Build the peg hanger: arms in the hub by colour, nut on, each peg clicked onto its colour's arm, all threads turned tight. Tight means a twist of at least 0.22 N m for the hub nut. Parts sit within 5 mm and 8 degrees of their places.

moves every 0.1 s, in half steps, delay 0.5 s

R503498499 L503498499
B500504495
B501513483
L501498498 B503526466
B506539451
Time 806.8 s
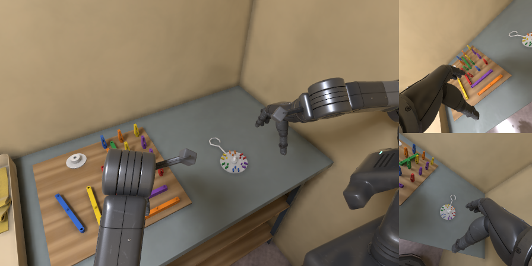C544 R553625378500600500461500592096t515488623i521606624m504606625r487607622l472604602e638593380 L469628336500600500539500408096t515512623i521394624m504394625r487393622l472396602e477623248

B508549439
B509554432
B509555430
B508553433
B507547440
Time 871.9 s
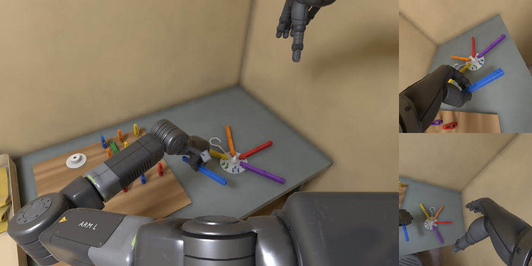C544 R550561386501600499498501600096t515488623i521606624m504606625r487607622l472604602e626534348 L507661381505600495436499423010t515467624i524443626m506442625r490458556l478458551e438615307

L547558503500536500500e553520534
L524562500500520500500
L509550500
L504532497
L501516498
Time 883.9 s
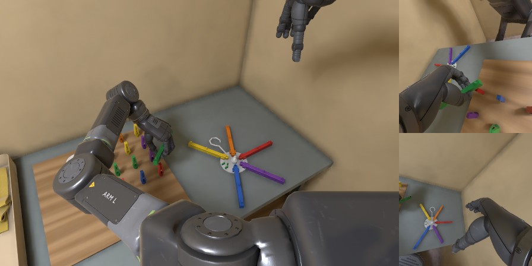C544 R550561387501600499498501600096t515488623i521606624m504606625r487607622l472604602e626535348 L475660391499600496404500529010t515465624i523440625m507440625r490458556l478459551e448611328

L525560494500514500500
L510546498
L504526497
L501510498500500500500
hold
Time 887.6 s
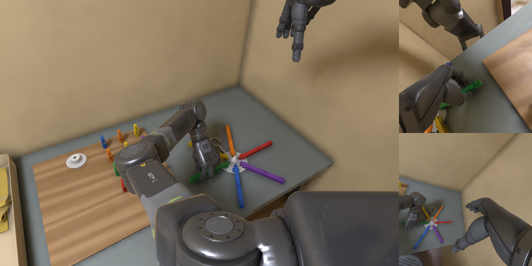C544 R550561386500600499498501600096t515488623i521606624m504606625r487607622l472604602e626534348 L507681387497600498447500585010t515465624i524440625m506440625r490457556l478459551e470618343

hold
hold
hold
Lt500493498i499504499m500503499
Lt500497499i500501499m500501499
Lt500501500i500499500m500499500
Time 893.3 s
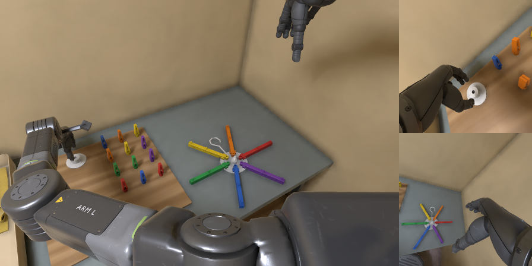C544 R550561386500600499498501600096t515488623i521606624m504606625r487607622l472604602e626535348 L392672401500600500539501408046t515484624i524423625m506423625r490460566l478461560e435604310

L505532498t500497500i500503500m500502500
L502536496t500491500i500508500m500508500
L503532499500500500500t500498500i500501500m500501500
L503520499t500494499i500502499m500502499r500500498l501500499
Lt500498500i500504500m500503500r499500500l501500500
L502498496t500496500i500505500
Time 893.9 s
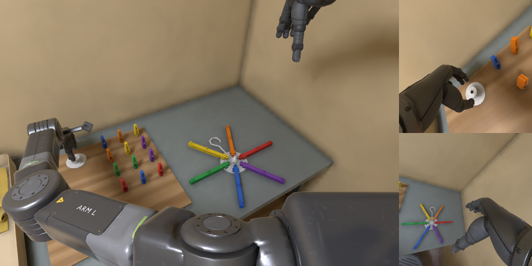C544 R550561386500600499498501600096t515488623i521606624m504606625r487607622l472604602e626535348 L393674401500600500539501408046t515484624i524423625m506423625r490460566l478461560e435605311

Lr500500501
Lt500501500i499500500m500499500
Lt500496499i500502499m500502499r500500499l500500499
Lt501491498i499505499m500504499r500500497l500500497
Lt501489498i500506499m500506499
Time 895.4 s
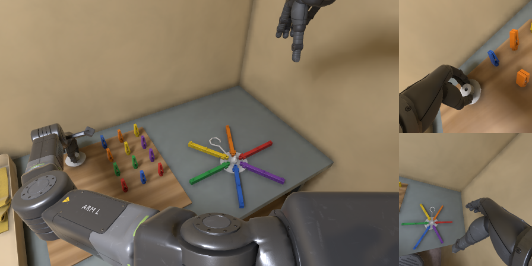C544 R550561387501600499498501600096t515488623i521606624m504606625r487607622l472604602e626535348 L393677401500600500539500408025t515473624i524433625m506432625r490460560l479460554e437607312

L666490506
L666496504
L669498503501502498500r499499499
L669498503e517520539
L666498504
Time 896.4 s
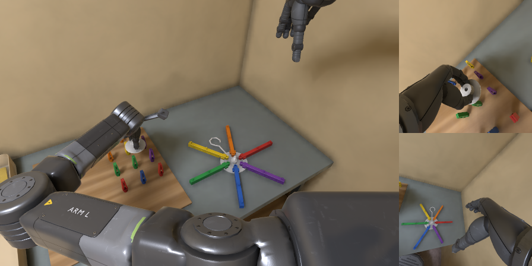C544 R550561386501600499498501600096t515488623i521606624m504606625r487607622l472604602e626535348 L453660403500600500538500407025t515473624i524433625m506432625r490458556l478458551e432600306

L666498504e589532587
L663498502e600532583
L660498503500502500500
L645504502
L619518501
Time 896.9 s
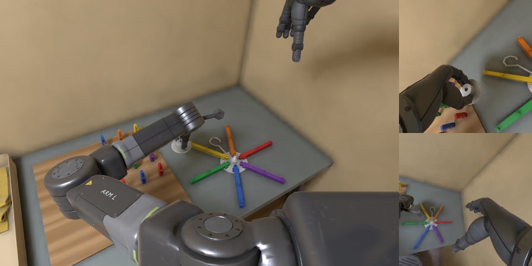C544 R550561387501600499498501600096t515488623i521606624m504606625r487607622l472604602e626535348 L493660404500600500536500407025t515473624i524433625m506432625r490458556l478458551e444609323

L584536500
L549550499
L521548499e521516501
L505534498
L503516499500502500500
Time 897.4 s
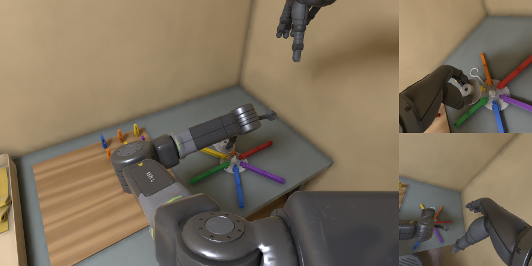C544 R550561387500600499498501600096t515488623i521606624m504606625r487607622l472604602e626534348 L530661406499600500536500407025t515473624i524433625m506432625r490458556l478458551e468617342

hold
hold
hold
hold
hold
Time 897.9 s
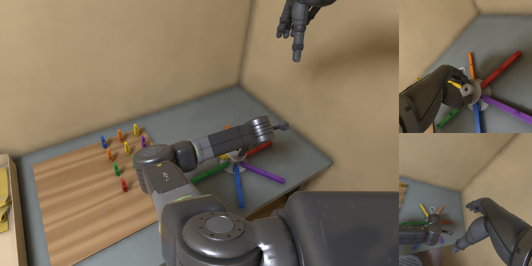C544 R550561386500600499498501600096t515488623i521606624m504606625r487607622l472604602e626534348 L539670406499600499535500406025t515473624i524433625m506432625r490458556l478458551e478622345

L498498499
hold
L498498499
hold
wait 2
L501498498500488500500
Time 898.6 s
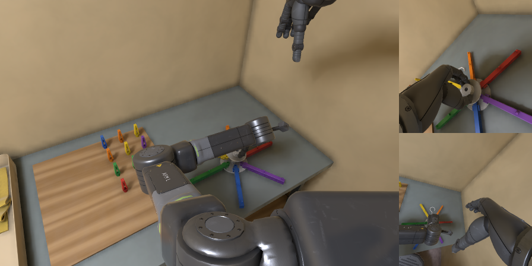C544 R550561386500600499498501600096t515488623i521606624m504606625r487607622l472604602e626534348 L539671406499600499535499406025t515473624i524433625m506432625r490458556l478458551e478622345

L501498498500472500500
L503498499500440500500
L501498498500412500500
L504498497500390500500e605514521
L502498496500384500500e602490528
L504496497499404502500e576458536
L499496497501432503500e545446535
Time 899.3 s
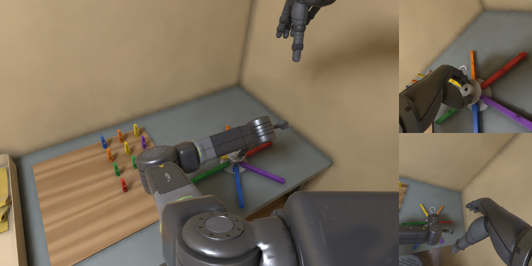C544 R550561386500600499498501600096t515488623i521606624m504606625r487607622l472604602e626534348 L539671406500600499546499411025t515473624i524433625m506432625r490458556l478458551e480623345

L498494499501464503500e522456524
L497496496500484500500
hold
hold
hold
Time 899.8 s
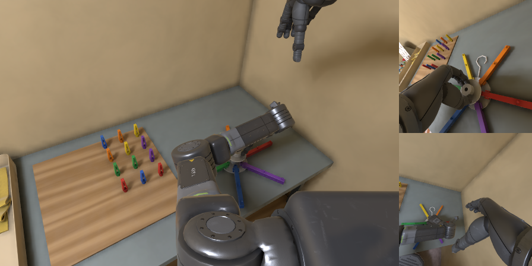C544 R551561387500600499498501600096t515488623i521606624m504606625r487607622l472604602e626534348 L539671406501600499596499473025t515473624i524433625m506432625r490458556l478458551e500623351

hold
L500500500501500503500e502488505
L500500500502500505500e506484507
L500504500501500507500e508486506
L499510497m500506498r500499499e507494503
L499518497e506500501
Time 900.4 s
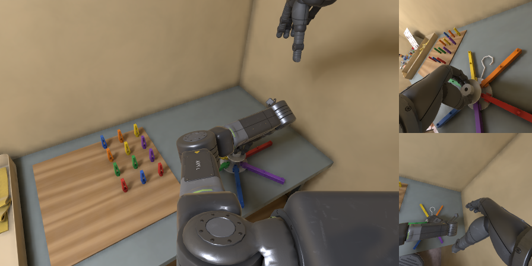C544 R550561386500600499498501600096t515488623i521606624m504606625r487607622l472604602e626534348 L539671406500600499599500485025t515473624i524433625m506432625r490458556l478458551e503617354

L499520497
L499522497
L498518499
hold
L501502498
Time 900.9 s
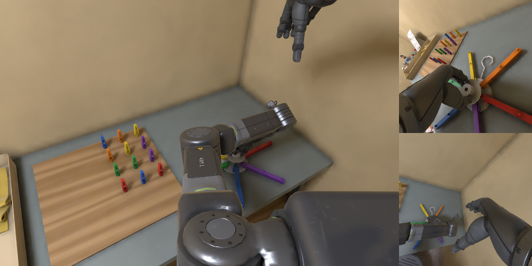C544 R550561386500600499498501600096t515488623i521606624m504606625r487607622l472604602e626535348 L539673406497600500599503485025t515473624i524433625m506433625r490458556l478458551e504615355

hold
hold
hold
L501502498
L499508497
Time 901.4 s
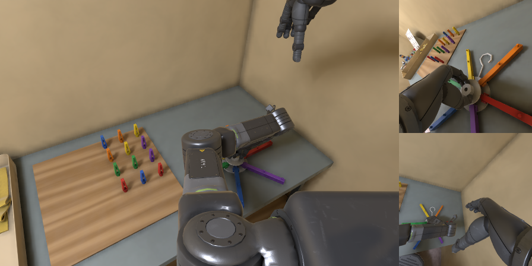C544 R550561386500600499498501600096t515488623i521606624m504606625r487607622l472604602e626534348 L539677406497600500599503485025t515473624i524433625m507433625r490457556l478458551e505616354

L497516496500502500500
L498518495500512500500
L498520495499526502500
L497522496499558502500
L497520496499590502500m500504499e421490494
L495520496499614502500e399480489
L495520496498624504500e392470484
L495522497498628504500e391468477
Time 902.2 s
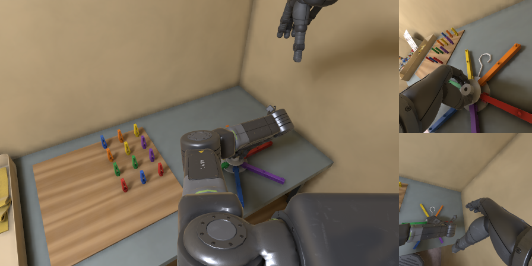C544 R551561386500600499498501600096t515488623i521606624m504606625r487607622l472604602e626535348 L539677406497600501598503480025t516473624i524433625m506433625r490457556l478458551e504617354

L496522498500628504500e397466471
L497522496501628503500e408462470
L497522496501626503500e424456473
L497522496499612502500e449456482
L497522496499598502500e475452497
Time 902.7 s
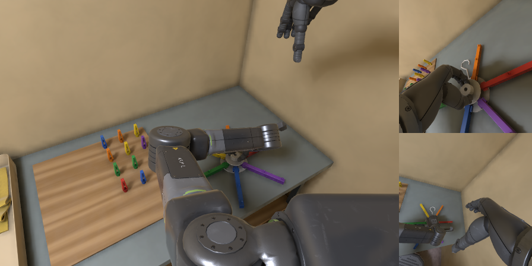C544 R550561386500600500498500600096t515488623i521606624m504606625r487607622l472604602e626535348 L539677406498600503554503416025t515473624i524433625m506432625r490457556l478458551e485612352

L498522495500586500500e498444510
L500522496502568501500e516444518
L499520497502550501500e521458517
L499520497502540501500e518486513
L498520499500536500500e501520498
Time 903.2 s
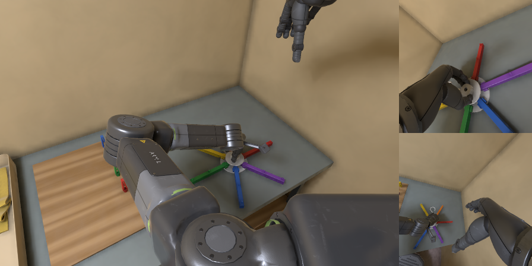C544 R550561386500600500498500600096t515488623i521606624m504606625r487607622l472604602e626534348 L538677406501600503459503409025t515473624i524433625m506433625r490457556l478458551e465600347

L499520497501536498500e488552488
L499520497501538498500e486574482
L499520497501542498500e490582480
L499520497500556500500e503596479
L500520496500572500500e525602485
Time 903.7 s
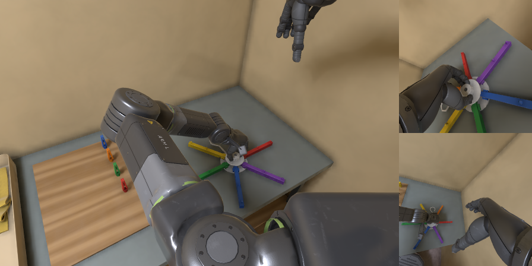C544 R550561386500600499498501600096t515488623i521606624m504606625r487607622l472604602e626534348 L538677406501600503421503438025t516474624i524433625m506433625r490457556l478458551e467587351

L500520496501584498500e551590500
L500520496501600498500
L500522496500610500500
L500522496500606500500
L500522496498592499500
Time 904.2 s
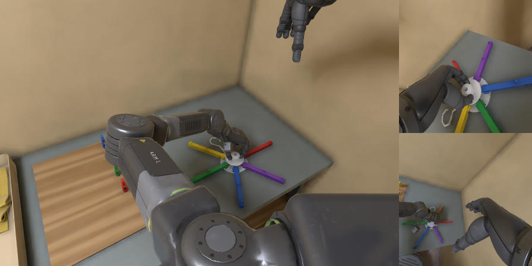C544 R550561386500600499498501600096t515488623i521606624m504606625r487607622l472604602e626535348 L538678406502600502405502470025t517473624i524433625m507433625r490457556l478458551e465600347

L501520494498574499500
L501520494498548499500
L501520494498526499500
hold
hold
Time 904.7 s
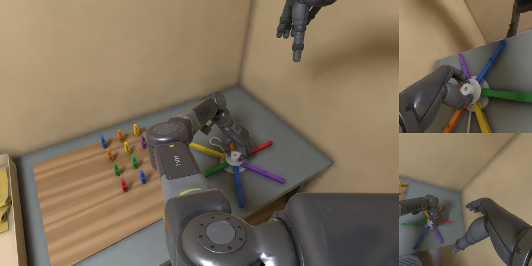C544 R550561386500600499498501600096t515488623i521606624m504606625r487607622l472604602e626534348 L538678406503600501412502548025t517473624i524433625m507432625r490457556l478458551e485610353

hold
Lt499494499i500504499m500503499
Lt500499500i500501500m500501500
Lt500501500i500499500m500499500
Lt500502500i500498500m500498500
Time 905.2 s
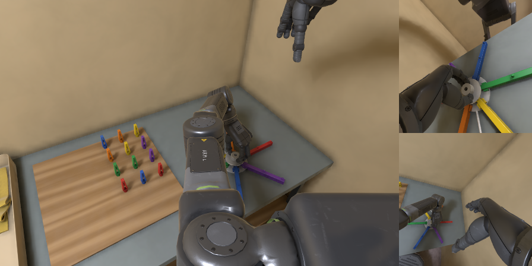C544 R550561386500600499498501600096t515488623i521606624m504606625r487607622l472604602e626534348 L538678406503600499430502572025t517473623i524432625m507432625r490457556l478458551e506608357

Lt500503500i500497500m500498500
Lt500504501i500496500m500497500
L500518491t499508501i499492500m500493500r500501502l500501502
Lt498511502i499491501m500492500r500501504l501502503
Lt497513502i499491501m500493500r500503505l501503504
Lt496514503i500493501r500501506l501501505
L498514495t496515503m500500501r500500504
L498506495t497515502m500502500r500500504l500500503
L497498496498498499500t499514502i500502500r500500502
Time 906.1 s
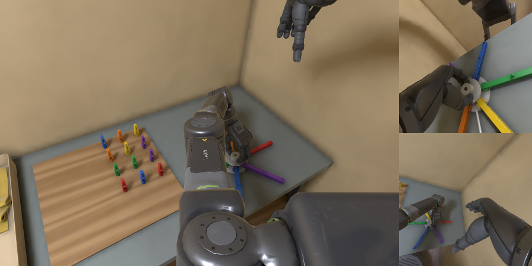C544 R550561386500600499498501600096t515488623i521606624m504606625r487607622l472604602e626534348 L538678407503600499430503572029t518473622i524430625m507429625r490458556l478458551e506608357

L496496498498494499500t499514501i500504500m500502500r500500502l500500502
L498494499498480499500
L499492497501452498500t501495500r500500501e407504487
L498492495501426498500t502490499e372508472
L499496493500402500500e360508455
